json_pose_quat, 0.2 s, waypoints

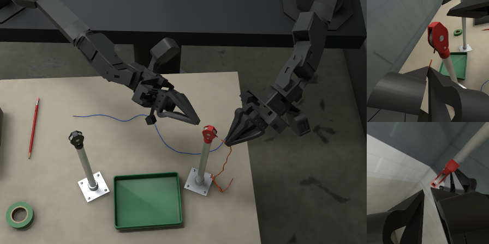R 591 82 314, 60 79 12, -41 44 -80, 12. L 617 161 264, 59 -65 -47, -75 -24 -61, 2. Camera 1031 22 1178, -45 4 -89, 1 100 4
{"right": {"position": [0.591, 0.082, 0.314], "rotation": [0.750, -0.531, 0.394, -0.008], "gripper": 0.012}, "left": {"position": [0.617, 0.161, 0.264], "rotation": [0.018, 0.598, -0.616, 0.513], "gripper": 0.002}}

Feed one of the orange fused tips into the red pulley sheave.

{"right": {"rotation": [0.749, -0.532, 0.394, -0.008]}, "left": {"gripper": 0.001}}
